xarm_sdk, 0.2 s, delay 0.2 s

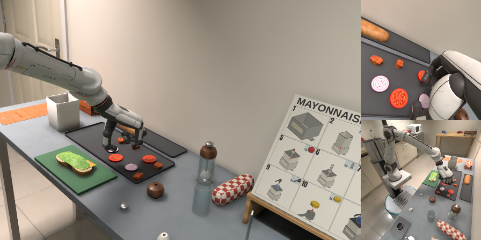R 662 201 58, 0 -2 -100, 99 -16 0, 32, tips 22 29 160, 22 104 161, 9 61 105, -14 57 94, -30 55 85. Base. Camera 176 -710 632, 57 72 -40, 80 -59 8
arm.set_servo_cartesian([662.2, 201.4, 57.9, -179.9, 1.3, 80.6])
arm.set_gripper_position(202)
arm.move_thumb(21.7, 29.1, 160.3)
arm.move_index(22.2, 104.1, 161.5)
arm.move_middle(9.2, 61.4, 104.9)
arm.move_ring(-13.8, 57.1, 93.7)
arm.move_little(-30.3, 55.1, 84.8)
base.move(0.0, 0.0, 0.0)

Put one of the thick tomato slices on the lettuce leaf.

arm.set_servo_cartesian([685.5, 191.2, 56.2, -180.2, 0.5, 94.9])
arm.move_thumb(21.5, 29.3, 159.9)
arm.move_index(22.2, 104.0, 161.5)
arm.move_middle(9.2, 61.4, 105.0)
arm.move_ring(-13.8, 57.2, 93.8)
arm.move_little(-30.0, 55.1, 84.8)
base.move(0.0, 0.1, 0.0)
